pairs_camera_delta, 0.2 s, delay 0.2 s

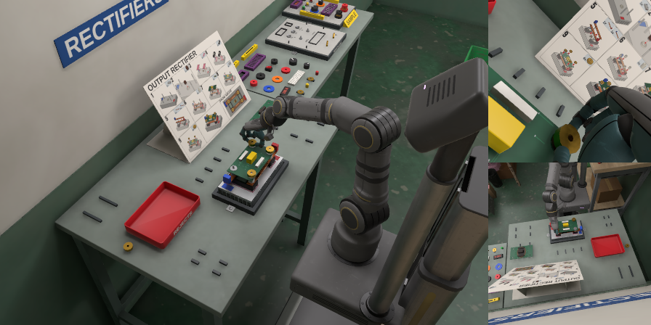R 27 -59 1374, 1 71 70, -82 -39 41, 10, tips 14 23 90, 14 55 92, 6 37 53. Base. Camera 1032, 0 -71 -71

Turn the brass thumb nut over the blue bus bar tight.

position x=+0 y=+1 z=+0 rotation rx=+0.3 ry=+26.1 rz=+26.5 grip=-10 thumb thumb_x=+1 thumb_y=+7 thumb_z=-2 index index_x=+2 index_y=-10 index_z=-5 middle middle_x=+0 middle_y=+1 middle_z=-1 | base forward=+0 left=+0 turn_left=+0.0
